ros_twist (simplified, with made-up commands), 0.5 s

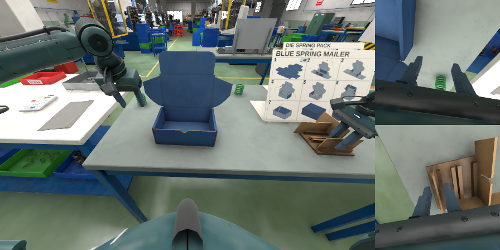R 394 -493 50, 1 1 -100, 100 -6 1, 26. L 508 198 129, 28 -3 -96, 1 100 -3, 58. Base. Head 0 40. Camera 114 0 361, 76 0 -65, 0 -100 0

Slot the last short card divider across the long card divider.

right_twist: {linear: {x: 0.000, y: -0.001, z: -0.005}, angular: {x: 0.00, y: 0.00, z: 0.00}}
right_gripper: {position: 0.000}
left_twist: {linear: {x: 0.000, y: 0.000, z: 0.000}, angular: {x: 0.00, y: 0.00, z: 0.00}}
left_gripper: {position: 0.058}
cmd_vel: {linear: {x: 0.000, y: 0.000}, angular: {z: 0.000}}
head: {pan: 0.00, tilt: 0.00}
